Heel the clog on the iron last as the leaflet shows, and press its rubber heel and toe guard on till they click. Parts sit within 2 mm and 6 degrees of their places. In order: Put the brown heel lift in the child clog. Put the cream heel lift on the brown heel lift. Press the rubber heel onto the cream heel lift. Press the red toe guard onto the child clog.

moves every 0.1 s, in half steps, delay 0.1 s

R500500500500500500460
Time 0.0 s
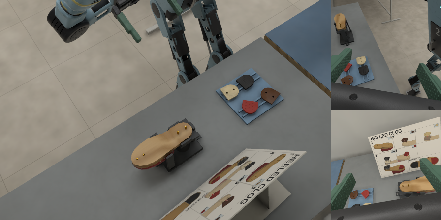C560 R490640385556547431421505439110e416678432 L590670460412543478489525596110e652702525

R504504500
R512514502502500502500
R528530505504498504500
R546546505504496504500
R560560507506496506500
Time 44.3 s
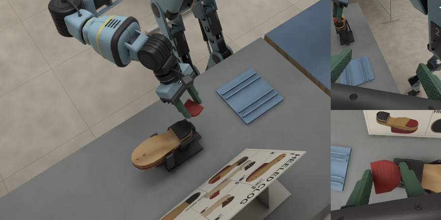C560 R506707366543584468440500420046e420668428 L590670460412543478489525596110e652702525

R407510456500522502500
R407520456500522502500
R409524456502520500500
R413526458502520500500
R423526464500518502500e490514512
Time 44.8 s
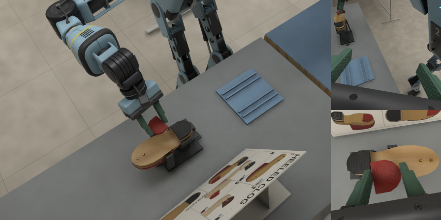C560 R480710353536585461425501434046e414679434 L590670460412543478489525596110e652702525

R435526471500516502500
R450528479500512500500
R466528485500508500500
R482522492
R494516496
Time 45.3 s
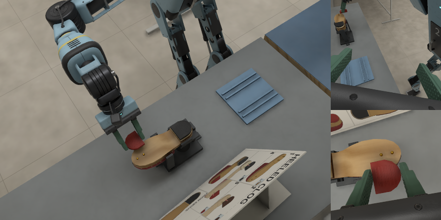C560 R465717346530585457417501443046e412682437 L590670460412543478489525596110e652702525

hold
hold
hold
R506500494500502500500
R510500486
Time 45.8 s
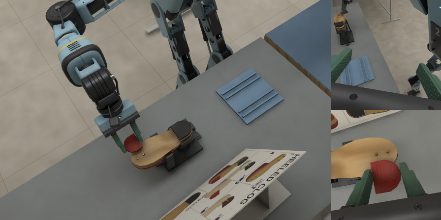C560 R463720345529585457417500444046e412682437 L590670460412543478489525596110e652702525

R516498476
R523498468498502500500
R521498470
R516498476
R510500484
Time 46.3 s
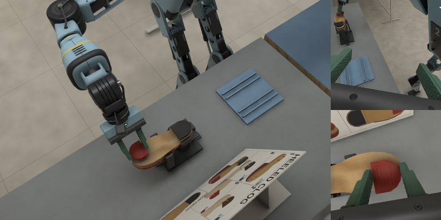C560 R468720339529585456416500446046e416675432 L590670460412543478489525596110e652702525

R506502492
R502504498
R502504498
R500504500
R500504500
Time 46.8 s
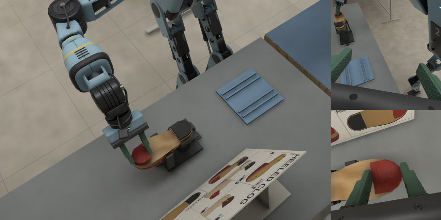C560 R469720336529585456416500446048e418673430 L590670460412543478489525596110e652702525

R500506500
R500506500
R500506500
R500508500
hold
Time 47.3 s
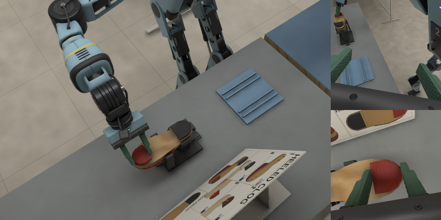C560 R469721336529585455416500446048e418673430 L590670461412543478489525596110e652702525

hold
R500512500
R500518500
R500522500
R500522498
R500524500
R500526500
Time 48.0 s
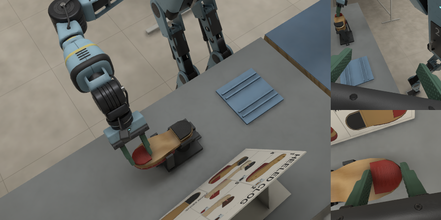C560 R469722337529584455416499446048e418673430 L590670461412543478489526596110e652702525

hold
hold
R500518500
R500510500
R500504500
R500498500
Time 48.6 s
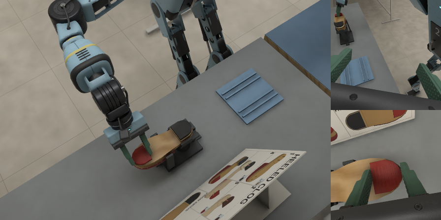C560 R469722336529584455416499446048e418673430 L590671461412543478489525596110e652702525

R500496500
R500494500
hold
R502494500
hold
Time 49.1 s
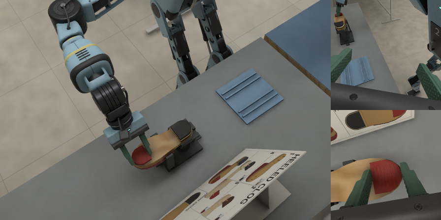C560 R469722336528585456416499446048e418673430 L590670460412543478489525596110e652702525

hold
R500502500
R500506500500502498512
R500506500
hold
hold
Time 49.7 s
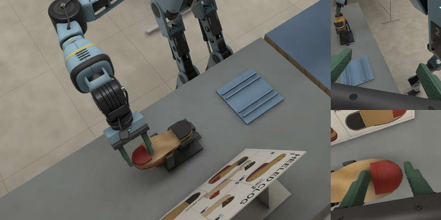C560 R469722336528585455416500446060e418673430 L590670460412543478489525596110e652702525

hold
hold
R500488502
R498472502500500500540
R490450502500500500540
R474434501500500500540
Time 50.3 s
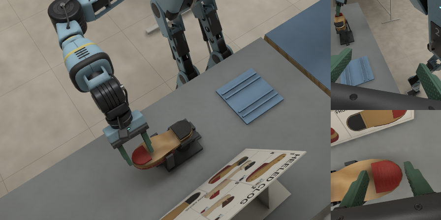C560 R469719336528585455416500446062e418673430 L590670460412543478489525596110e652702525

R444432503502500500533
R418440506
R410450508
R414456506
R428464505
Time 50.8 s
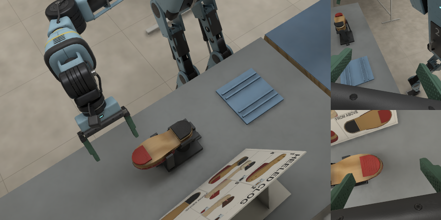C560 R453702338528585456416500446110e415676433 L590670460412543478489525596110e652702525

R444470505500498500500
R462480503
R476490502
R490496500
hold
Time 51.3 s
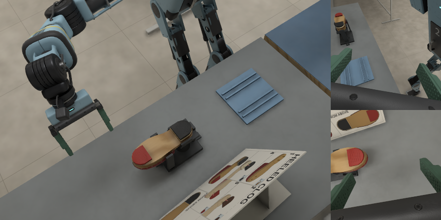C560 R439695339529585456416500446110e414677434 L590670460412543478489525596110e652702525

hold
hold
hold
hold
hold
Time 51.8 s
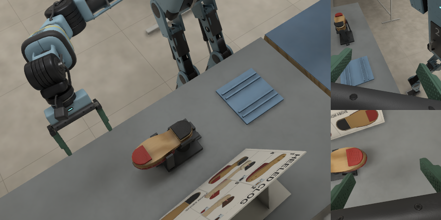C560 R439695339529585456416500446110e414677434 L590670460412543478489525596110e652702525

hold
hold
hold
hold
hold
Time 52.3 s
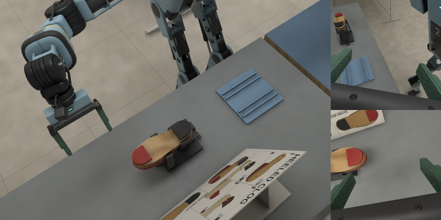C560 R439695339529585456416500446110e414677434 L590670460412543478489525596110e652702525

done
